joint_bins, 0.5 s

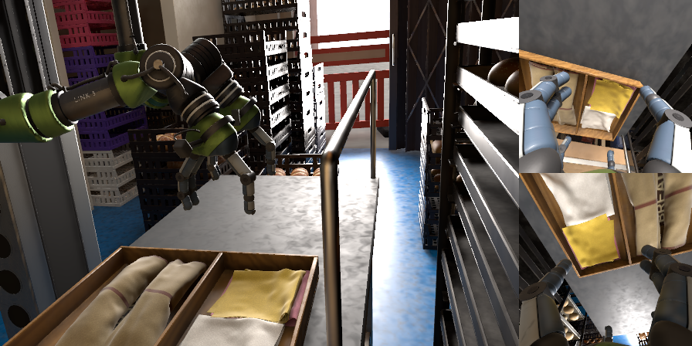R joints -16 -13 118 -17 -69 -153, 434 -151 211, 0 0 -100, -99 16 0, 99, tips 0 -59 146, 12 58 147, -12 58 147. L joints -38 -6 112 -30 -79 -131, 418 29 215, 0 -1 -100, 98 21 0, 100, tips 0 59 146, 12 -58 147, -12 -57 147. Torso joints 836. Base. Camera 719 -800 470, -29 91 -29, 96 28 -8

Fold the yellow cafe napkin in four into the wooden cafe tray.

108 111 150 113 116 151 201 128 128 128 128 128 128 128 128 128 135 101 160 126 122 130 203 128 128 128 128 128 128 128 128 128 128 128 128 128
